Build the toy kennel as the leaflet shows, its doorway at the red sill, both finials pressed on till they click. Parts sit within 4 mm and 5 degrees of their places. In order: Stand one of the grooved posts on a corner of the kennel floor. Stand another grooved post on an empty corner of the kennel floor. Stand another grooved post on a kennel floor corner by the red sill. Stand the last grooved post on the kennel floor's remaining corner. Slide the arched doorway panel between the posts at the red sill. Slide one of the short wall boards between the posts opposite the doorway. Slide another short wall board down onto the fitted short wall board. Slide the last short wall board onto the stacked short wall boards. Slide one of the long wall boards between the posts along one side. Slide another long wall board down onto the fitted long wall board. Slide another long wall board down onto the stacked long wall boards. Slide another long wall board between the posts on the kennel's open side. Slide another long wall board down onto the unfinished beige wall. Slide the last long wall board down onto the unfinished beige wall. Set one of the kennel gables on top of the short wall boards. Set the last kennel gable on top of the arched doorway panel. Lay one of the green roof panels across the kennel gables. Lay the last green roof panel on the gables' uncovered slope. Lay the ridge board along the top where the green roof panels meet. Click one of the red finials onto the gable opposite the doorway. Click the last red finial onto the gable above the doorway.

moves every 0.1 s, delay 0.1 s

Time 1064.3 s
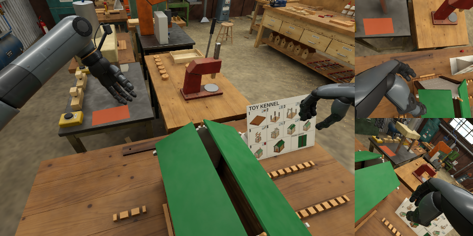C543 R594583337500600500457500590022t516527624i525566624m506566625r486566621e621526228 L456586375571555456524422442072t517498624i528409625m506409625r483409621e400562296 E500543

L483545513513505512500
L487550509512505512500
L489552508512505512500
L491552507512505512500
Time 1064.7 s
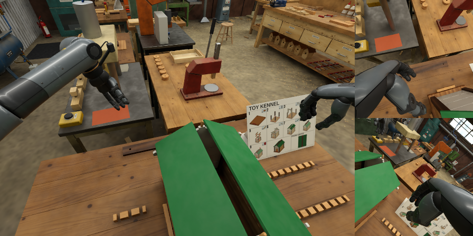C543 R594583337500600500457500590022t516527624i525566624m506566625r486566621e621526228 L448606381556574463531439427072t517498624i528409625m506409625r483409621e399567294 E500543

L491552507512505512500
L491553507512505511500
L491553506512505511500e499517493
L491553506512505511500e500517493
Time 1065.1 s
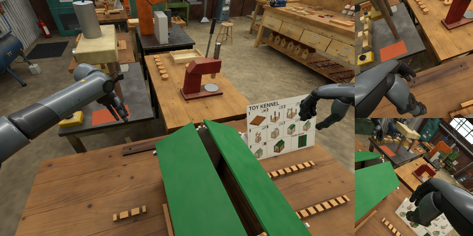C543 R594583337500600500457500590022t516527624i525566624m506566625r486566621e621526228 L443628385540588473534459416072t517498624i528409625m506409625r483409621e398575291 E500543

L490552507512505511500e503519494
L490553507512505511500e506522494
L491553506512505511500e508523494
L491553506512504511500e511524495
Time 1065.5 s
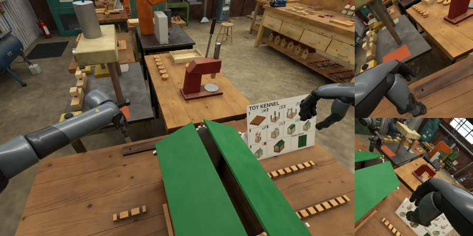C543 R594583337500600500457500590022t516527624i525566624m506566625r486566621e621526228 L438651389522597486532479408072t517498624i528409625m506409625r483409621e401583289 E500543

L492551506512504510500
L495547504509504508500
L497543502507503505500
L500535502504501503500
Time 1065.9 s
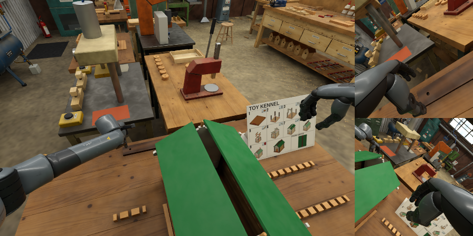C543 R594583337500600500457500590022t516527624i525566624m506566625r486566621e621526228 L434671391508600499528497404072t517498624i528409625m506409625r483409621e408593288 E500543

L501528500502500501500
L502515500
hold
L500500500
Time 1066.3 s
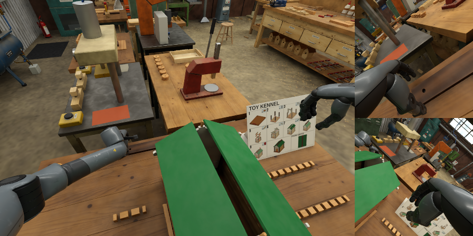C543 R594583337500600500457500590022t516527624i525566624m506566625r486566621e621526228 L434681392506600502527500404072t517498624i528409625m506409625r483409621e412597288 E500543

hold
L500501500
L500508502
L500516503500501500500
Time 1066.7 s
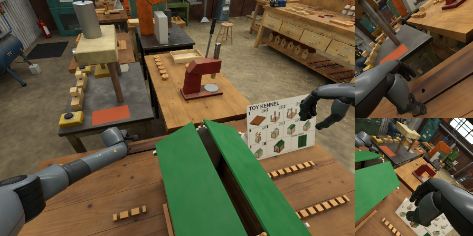C543 R594583337500600500457500590022t516527624i525566624m506566625r486566621e621526228 L434682392506600502527500404072t517498624i528409625m506409625r483409621e414597288 E500543

L501520502
L501518501
L501515500
L500511500
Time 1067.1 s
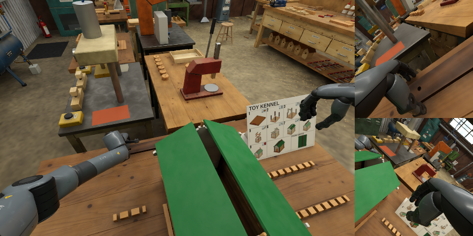C543 R594583337500600500457500590022t516527624i525566624m506566625r486566621e621526228 L434690393507600502527500404072t517498624i528409625m506409625r483409621e421600289 E500543

hold
L500503499
hold
hold
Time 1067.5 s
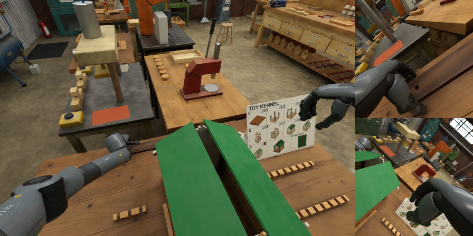C543 R594583337500600500457500590022t516527624i525566624m506566625r486566621e621526228 L434691393506600503527501404072t517498624i528409625m506410624r483409621e423601290 E500543

Lt500495500i500505500m500505500r500505500
hold
Li500505500m500505500r500505500
Lt500496500i500505500m500505500r500505500
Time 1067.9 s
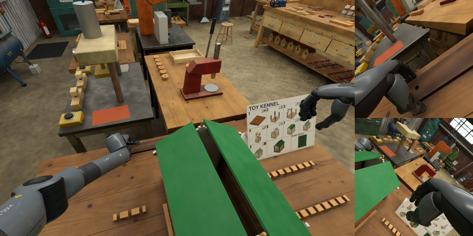C543 R594583337500600500457500590022t516527624i525566624m506566625r486566621e621526228 L434691393506600503527501404064t517493624i527414625m506411624r484414621e423601290 E500543

Lt500496500i500505500m500505501r500505500
Lt500496500i500505500m500505501r500505500
Lt500496500i500505500r500505500
Lt500501500i500505500m500505500r500505500
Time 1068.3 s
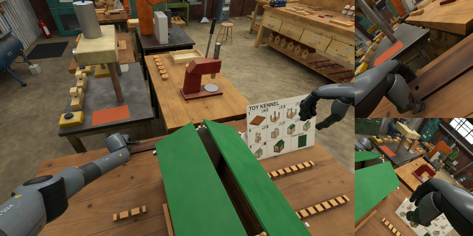C543 R594583337500600500457500590022t516527624i525566624m506566625r486566621e621526228 L434691393506600503526501404056t517490624i527420625m506414625r484420621e423601290 E500543

Li500499500m500505500r500501500
Li500499500m500505500r500499500
Lm500505500
Lm500505500
Lm500505500
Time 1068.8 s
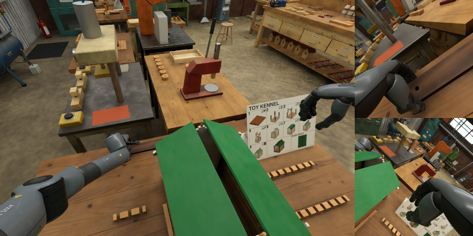C543 R594583337500600500457500590022t516527624i525566624m506566625r486566621e621526228 L434691393506600503526501404056t517492624i527420625m506418624r484420621e423601290 E500543

Lm500505500
Lm500505500
Lm500505500
hold
Lt500496500i500502500m500501500
Lt500488500i500506500m500502500r500501500
Lt501482498i499509499m500504499r500502500
Lt501481498i499510499m500505499r500503500
Lt501481497i499512498m500508499
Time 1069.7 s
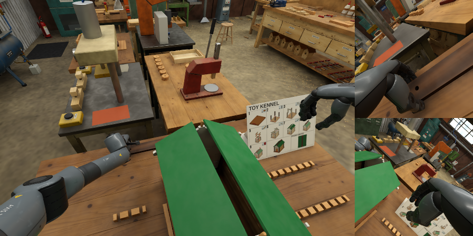C543 R594583337500600500457500590022t516527624i525566624m506566625r486566621e621526228 L434691393506600503526501404051t516489623i526422625m506421624r485421621e423601290 E500543

hold
Lr500503499
Lt502481498
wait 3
L497501498
L493498497
L484496495
L476496493e478494494
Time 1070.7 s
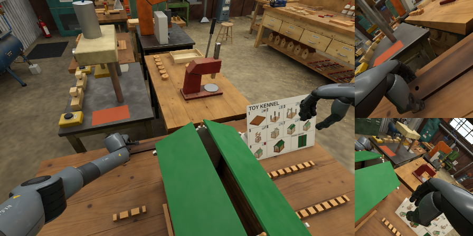C543 R594583337500600500457500590022t516527624i525566624m506566625r486566621e621526228 L432691392506600502527500404051t517489624i526422625m506422624r485422621e419600289 E500543

L471498491e478494494
L470499491
L476501493
L484503496
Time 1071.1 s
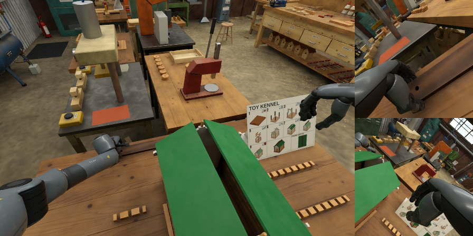C543 R594583337500600500457500590022t516527624i525566624m506566625r486566621e622526228 L420690389506600502527500404051t517489624i526422625m506422624r485422620e412599286 E500543

L492504498
hold
hold
hold
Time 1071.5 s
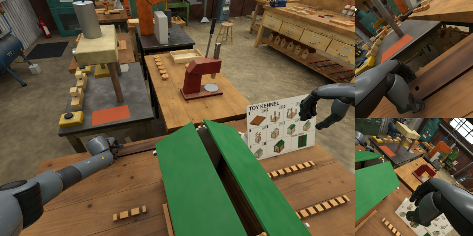C543 R594583337500600500457500590022t516527624i525566624m506566625r486566621e621526228 L417691388506600502526501404051t517489624i526422625m506422624r485422620e411599286 E500543

Lt501485498i499508499m500505499r500501500
Lt500495500i500503500m500502500
Lt500501500i500499500m500499500r500499500
Lt500501500m500498500r500498500
Lt500501500i500498500m500497500r500497500
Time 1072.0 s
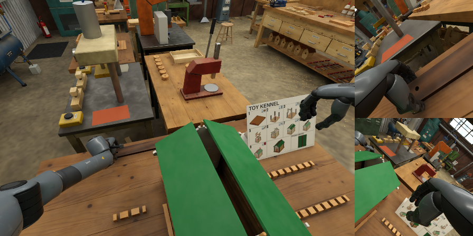C543 R594583337500600500457500590022t516527624i525566624m506566625r486566621e621526228 L417691388506600502527500404054t517492623i526421625m506421624r484420620e411599286 E500543

Lt500502500i500497500m500497500r500497500
Lt500505500i501493500m500492501r499494500
L500501500t500506500i501492500m500488501r499492500
Lt500502500m500487501
Lm500489501
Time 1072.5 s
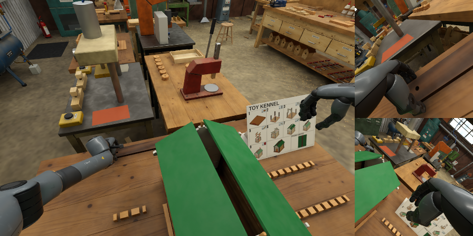C543 R594583337500600500457500590022t516527624i525566624m506566625r486566621e621526228 L417691388506600502527501404067t517497624i527413625m506414624r484413621e411599286 E500543

Li500499500
hold
hold
L500492500
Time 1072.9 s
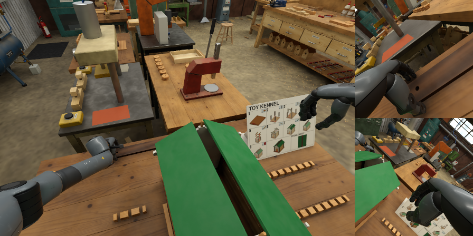C543 R594583337500600500457500590022t516527624i525566624m506566625r486566621e621526228 L417691388506600502527501404069t517496624i527412625m506408624r484411620e411599286 E500543

L499481500m500498500
L498469500m500503500
L499461499m500505500
L500454499e473475495
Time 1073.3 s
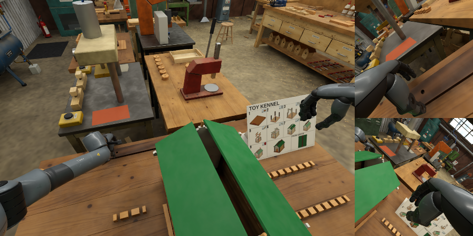C543 R594583337500600500457500590022t516527624i525566624m506566625r486566621e621526228 L417679388506600502527500404069t517496624i527412625m506409625r484411620e402593283 E500543

L501452500e475473497
L500454500e479475497
L500458500e484479498
L500466501e489482498
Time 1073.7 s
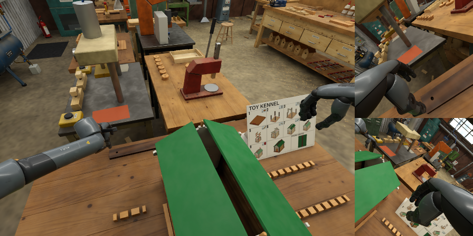C543 R594583337500600500457500590022t516527624i525566624m506566625r486566621e621526228 L416660388506600502527501404068t517496624i527412625m506410625r484411620e393583281 E500543

L500476500
L500487500
L500495500
hold
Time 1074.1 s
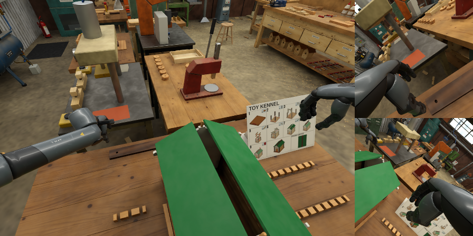C543 R594583337500600500457500590022t516527624i525566624m506566625r486566621e621526228 L416653388506600502527500404068t517496624i527412625m506410625r484411620e391579280 E500543

hold
L500501500
R500505500e500505500 L500505500e500505501
R500513500e500513500 L500513500e500513500
R500520500e500520500 L500521500e500520500
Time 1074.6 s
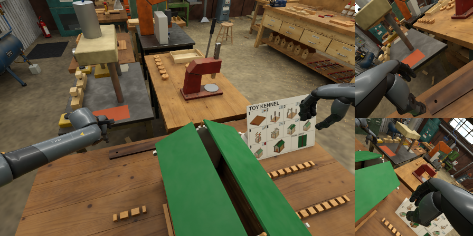C543 R594583337500600500457500590022t516527624i525566624m506566625r486566621e621527228 L417653388506600502527500404068t517496624i527412625m506410625r484411620e391580281 E500543

R500525500e500522500 L500526500e501524500
R500526500e500522500 L500527500e501524500
R500524500e500522500 L500524500e501523500
R500520500e500522500 L500520500e500521500
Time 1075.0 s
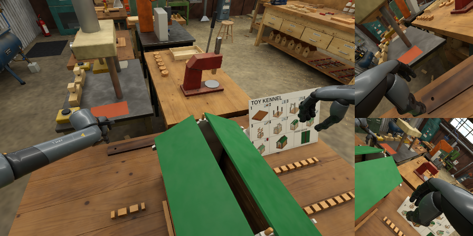C543 R594584337500600500457500590022t516527624i525566624m506566625r486566621e621528228 L416655388506600502527500404068t517496624i527412625m506410625r484411620e391581281 E500543

R499514500e500521499 L500514500e498518500
R499507500e500513499 L500506500
hold
R501499499
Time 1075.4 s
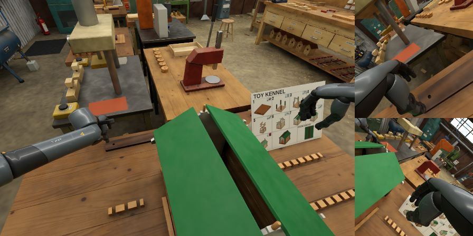C543 R594582337500600500457500590022t516527624i525566624m506566625r486566621e621526228 L417653388506600502526500404068t517496624i527412625m506410625r484411620e391579280 E500543

hold
hold
L511501502t500502500i500498500m500498500r500498501
L523502506
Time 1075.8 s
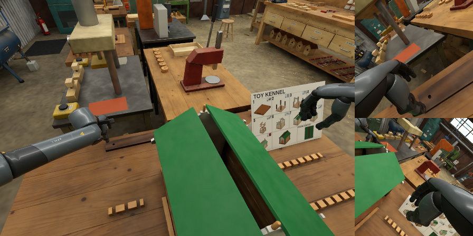C543 R594582337500600500457500590022t516527624i525566624m506566625r486566621e621526228 L417653388506600502527500404068t517496624i527412625m506410625r484411621e391580281 E500543

L535502509t500501500i500498500m500499500
L542502511
L547502512
L547502512500499501500e528508520
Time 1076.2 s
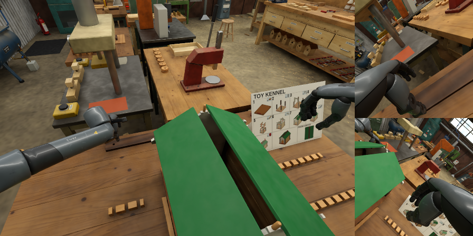C543 R594582337500600500457500590022t516527624i525566624m506566625r486566621e621526228 L432654392506600502527500404071t517497624i528410625m506409625r483409621e400584288 E500543

L547502513e531506521
L546504512e533506519
L540510510
L531516508
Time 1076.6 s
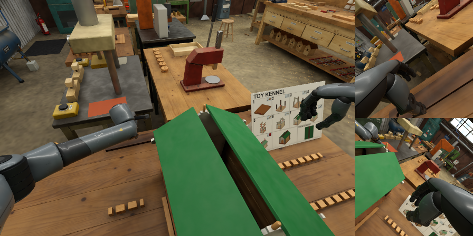C543 R594583337500600500457500590022t516527624i525566624m506566625r486566621e621526228 L453655397506600502527500404072t517497624i528409625m506409625r483409621e414587296 E500543

L519520505
R499500500 L508519502
L501513500
hold
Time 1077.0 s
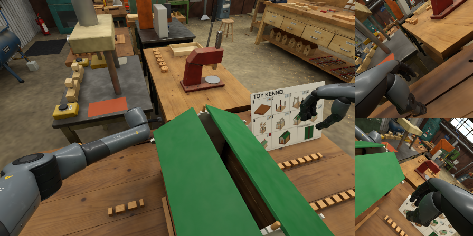C543 R594583337500600500457500590022t516527624i525566624m506566625r486566621e621526228 L459663399506600502527500404071t517497624i528409625m506409625r483409621e421591297 E500543

hold
hold
L502508501
L503517502
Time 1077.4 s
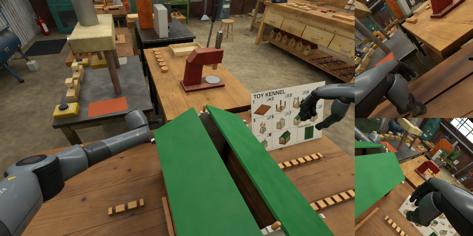C543 R594583337500600500457500590022t516527624i525566624m506566625r486566621e621526228 L460664399506600502527500404072t517497624i528409625m506409625r483409621e422591297 E500543

L503520501
L501517501
L501514500
L501511500
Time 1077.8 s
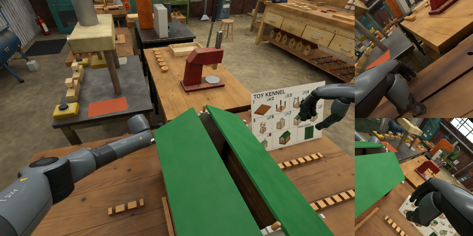C543 R594583337500600500457500590022t516527624i525566624m506566625r486566621e621526228 L461672400506600502527500404072t517497624i528409625m506409625r483409621e428594297 E500543

hold
L500503499
hold
hold
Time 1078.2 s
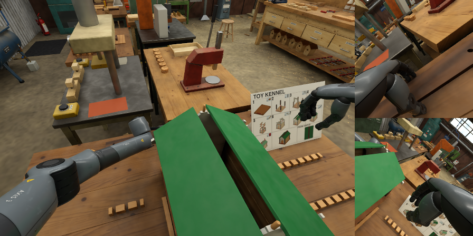C543 R594583337500600500457500590022t516527624i525566624m506566625r486566621e621526228 L461674400505600503527501404071t517497624i528409625m506409624r483409621e429595297 E500543

Lt500495500i500505500m500505500r500504500
hold
Lt500495500i500505500r500504500
Lt500495500i500505500m500505500r500504500
Li500505500r500504500
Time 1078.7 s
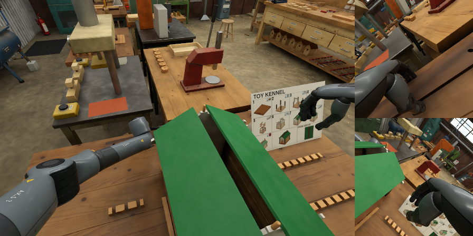C543 R594583337500600500457500590022t516527624i525566624m506566625r486566621e621526228 L461674400505600503527501404063t517493624i527415625m506411624r484413621e429594297 E500543

Lt500496500i500505500m500505500r500504500
Lt500496500i500505500m500505501r500505500
Lt500496500i500499500r500505500
Lt500501500i500499500m500505500r500505500
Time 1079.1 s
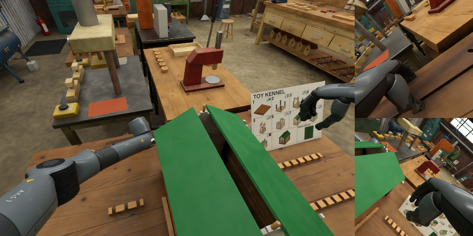C543 R594583337500600500457500590022t516527624i525566624m506566625r486566621e621526228 L461674400505600503527501404056t517490624i527419625m506415624r484419621e429594297 E500543

Lm500505500r500501499
Lm500505500
Lm500505500
hold
Lm500505500
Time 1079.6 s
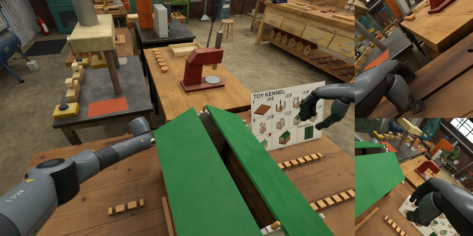C543 R594583337500600500457500590022t516527624i525566624m506566625r486566621e621526228 L461674400505600503527501404055t517491624i527418625m506420624r484420621e429594297 E500543

Lm500505500
hold
Lt500494500i500503500m500501500
Lt501484499i499508500m500502500r500502500
Lt501476497i499512499m500505499r500503500
Lt502476496i499512498m500507499
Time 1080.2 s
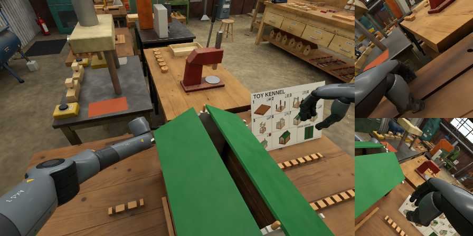C543 R594583337500600500457500590022t516527624i525566624m506566625r486566621e621526228 L461674400505600502527501404050t517488624i527421625m506420624r485421621e429594297 E500543

Lt502475496i499514498m500509499r500504500
Lm500510499
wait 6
L500496499
L500485499
L500469501e480486503
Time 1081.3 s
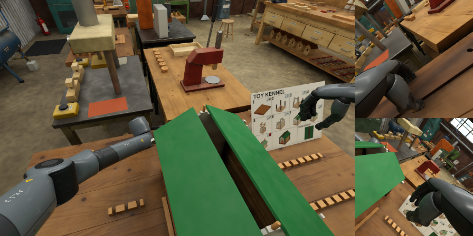C543 R594583337500600500457500590022t516527624i525566624m506566625r486566621e621526228 L461671399505600502527500404050t517488624i526421625m506421625r485421621e427594297 E500543

L502456501500503499500
L505447501500507500500
L508444502500510500500
L510442504499512500500
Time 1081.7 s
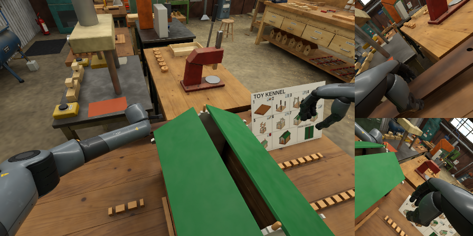C543 R594583337500600500457500590022t516527624i525566624m506566625r486566621e621526228 L463651400506600502519501402050t517488624i526421625m506421625r485421621e417585299 E500543

L510443504499513500500e487471508
L510442505500513500500e489470507
L509443504500513500500e492473506
L509443503500513500500e495474506
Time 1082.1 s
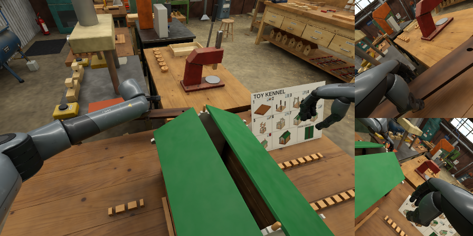C543 R594583337500600500457500590022t516527624i525566624m506566625r486566621e621526228 L467627402506600501500501400050t517488624i526421625m506421625r485421621e413574301 E500543

L509442503500513500500e498473507
L510443504500512500500e501473507
L510443504500512500500
L509444503499513500500
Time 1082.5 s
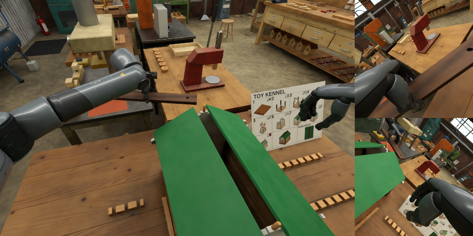C543 R594583337500600500457500590022t516527624i525566624m506566625r486566621e621526228 L471602403506600500481501402050t517488624i526421625m506421625r485421621e413562304 E500543

L509443503499513500500
L512444500500513500500
L516447495500514500500
L523456485500515500500
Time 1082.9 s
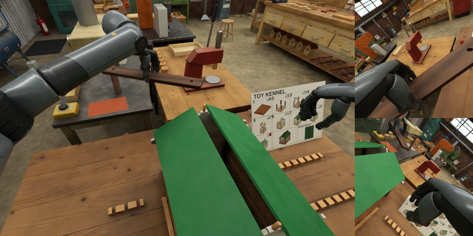C543 R594582337500600500457500590022t516527624i525566624m506566625r486566621e621526228 L476579403505600498461500408050t517488624i526421625m506421625r485421621e417552307 E500543

L531468472500515500500e499487499
L535482463500515500500e495494498
L536492458500514500500e493501497
L536499457500513500500e493504497
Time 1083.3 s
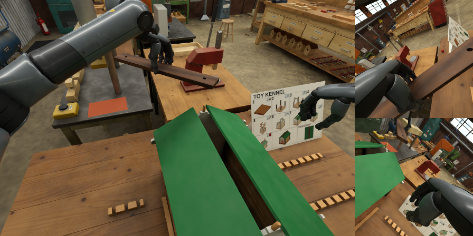C543 R594583337500600500457500590022t516527624i525566624m506566625r486566621e621526228 L490570389504600497442500419050t517488624i526421625m506421625r485421621e416550307 E500543

L536500457500512500500e495504498
L536500457499512500500e498502499
L536500456499513500500
L536499455499513500500
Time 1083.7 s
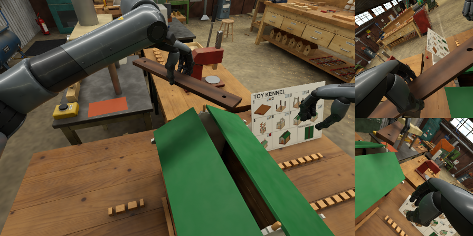C543 R594583337500600500457500590022t516527624i525566624m506566625r486566621e621526228 L506570370504600497428500431050t517488624i526421625m506421625r485421621e415550306 E500543

L534500454499513499500
L530500452500513499500
L526499450500513500500
L523499449499513500500
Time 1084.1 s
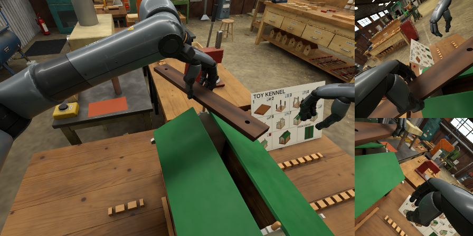C543 R594583337500600500457500590022t516527624i525566624m506566625r486566621e621526228 L519570349503600496416500446050t517488624i526421625m506421625r485421621e417552307 E500543

L521499448499512500500e502498501
L520499447500512500500
L520499447500513500500
L518502451499512500500
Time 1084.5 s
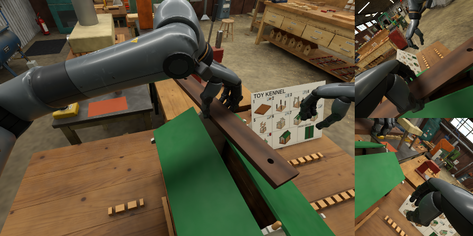C543 R594582337500600500457500590022t516527624i525566624m506566625r486566621e621526228 L528570327502600496407500463050t517488624i526421625m506421625r485421621e419552308 E500543

L515507458499510500500
L511513470500507500500
L505518486
L501516496499501500500
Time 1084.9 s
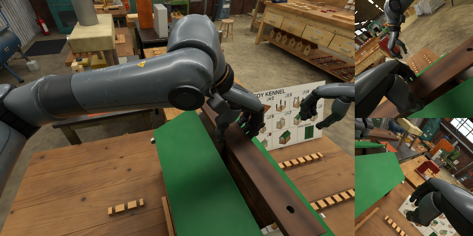C543 R594582337500600500457500590022t516527624i525566624m506566625r486566621e621526228 L533575314501600495404500473050t517488624i526421625m506421625r485421621e422554309 E500543

L500508499
hold
L500499500
hold
